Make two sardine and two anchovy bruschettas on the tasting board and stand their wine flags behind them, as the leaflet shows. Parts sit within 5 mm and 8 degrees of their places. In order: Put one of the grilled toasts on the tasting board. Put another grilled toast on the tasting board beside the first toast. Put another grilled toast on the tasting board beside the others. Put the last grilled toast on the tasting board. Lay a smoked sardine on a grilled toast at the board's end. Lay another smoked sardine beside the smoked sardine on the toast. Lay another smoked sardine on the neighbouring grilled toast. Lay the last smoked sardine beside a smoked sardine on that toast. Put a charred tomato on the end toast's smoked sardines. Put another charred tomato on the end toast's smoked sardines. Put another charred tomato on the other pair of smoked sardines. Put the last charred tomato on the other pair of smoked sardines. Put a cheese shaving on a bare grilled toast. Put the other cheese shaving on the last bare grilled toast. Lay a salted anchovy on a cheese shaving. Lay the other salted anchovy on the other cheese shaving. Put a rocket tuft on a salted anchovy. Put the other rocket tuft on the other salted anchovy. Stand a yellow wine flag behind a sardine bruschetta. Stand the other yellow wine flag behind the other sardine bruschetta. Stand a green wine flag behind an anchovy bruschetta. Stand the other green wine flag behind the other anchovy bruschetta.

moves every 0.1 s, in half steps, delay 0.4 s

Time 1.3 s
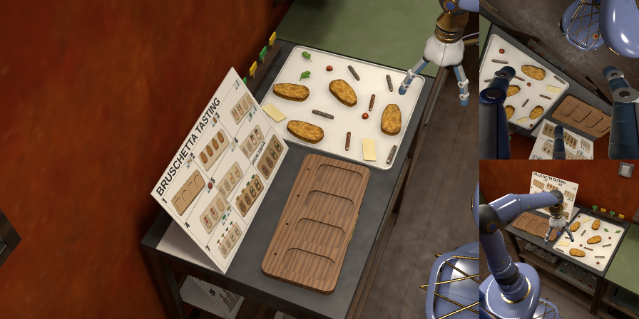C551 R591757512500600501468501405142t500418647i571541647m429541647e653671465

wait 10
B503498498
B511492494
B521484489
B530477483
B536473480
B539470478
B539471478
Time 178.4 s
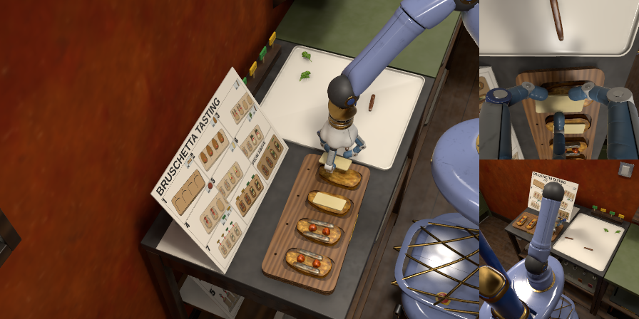C551 R534808490500600502560502420040t500473632i522511631m473515633e590688508

hold
hold
Rt500503498i496502498
hold
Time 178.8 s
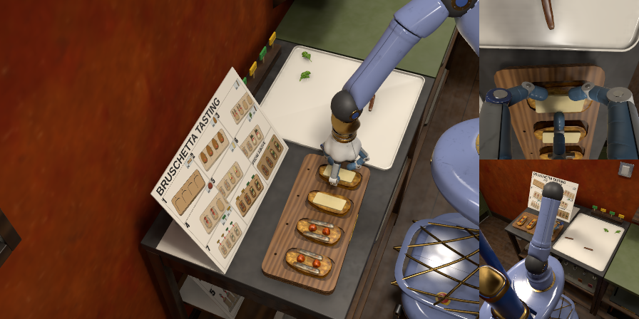C551 R535812490500600501560501420040t500473632i522511631m473515633e588690508

hold
R501500498t500501500i498500500m505497498
R501502498t500500501i500499501m500499500
Rt500498501i501500501m499500500
R500498500t500498500i502501500m498501500
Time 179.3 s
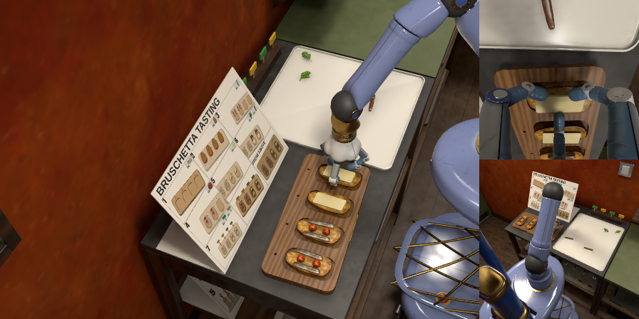C551 R535812490500600501560501420039t500473631i522512630m473516633e588690508

R500490500t500497500i503502500m498502502
R501478503500502500500t500495502i506504503m496502504
R504464517500504500500i505504503m499501502
R510456537500508500500t500497502i504504503
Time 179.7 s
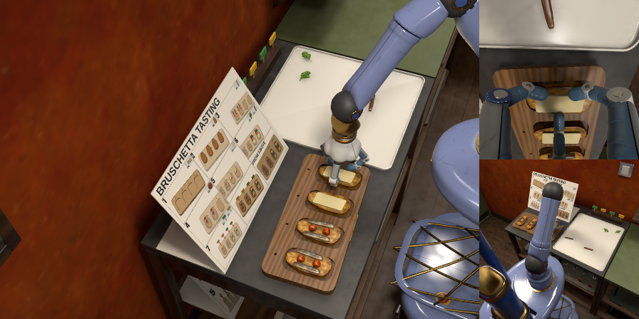C551 R535812489500600501560501420040t500472632i522511631m472516633e588690508

R518464571500518500500m501499498
R525478600498530499500m501499499
R527492611498534499500
R524500602500532500500
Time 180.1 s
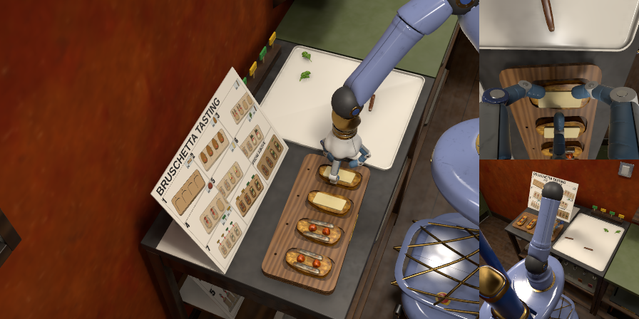C551 R535807492500600501558501419051t500467634i528515634m469518636e593687509

R519502578501522498500t500499500
R514502554501514498500
R508502527
R502500510502502501500
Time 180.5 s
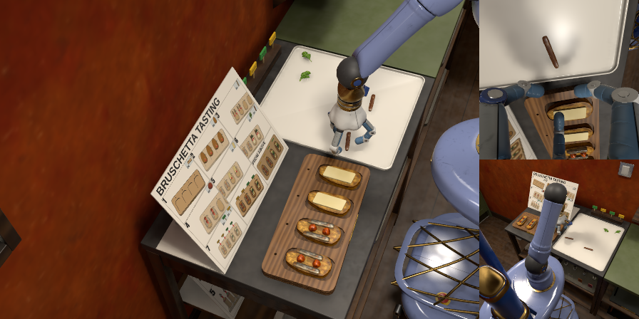C551 R540803512499600500540500408051t500467634i529517635m471517635e601684516

R499500502
hold
R500500500
hold
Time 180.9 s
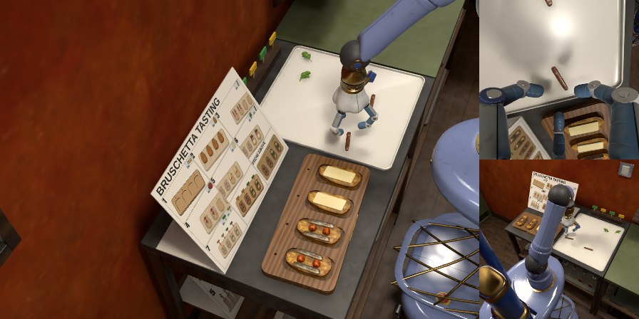C551 R543803521500600500532500405052t500466634i529517635m471517635e602684518

hold
R500512500t500506498i496498498m505498498
R500522500t500511498i491495498m509495498
R500528500t500502499i498499499m502499499
R500528500i498499499m498501499
R500530500t500501500i496498499m501499499
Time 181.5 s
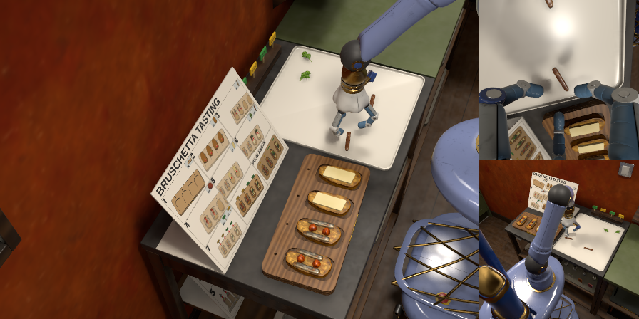C551 R543803522500600501532501405052t500466634i529517635m471517635e601684518

R500530500t500497501i498499499
R500530500t500501499i494496497m508495497
R501528498t500505499i498499500m503498500
R500528500t500504499i499499500m501500500
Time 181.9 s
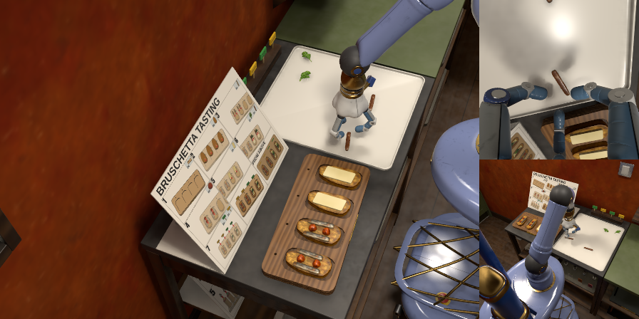C551 R543810522500600501532501405041t500471633i523513633m474515633e598687520

R500528500t500505499i497498499m502499499
R500526500t500502501i500500501m501500501
R500522500t500501500i498499500m502499500
Rt500501500i502501501m500500501
